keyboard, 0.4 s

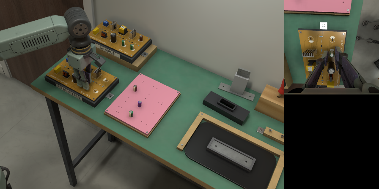R -164 811 773, 0 100 0, -51 0 -86, 19. Camera 1728, 3 75 66, 100 -4 0

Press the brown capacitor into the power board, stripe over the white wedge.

> d15 r33 s1 z3
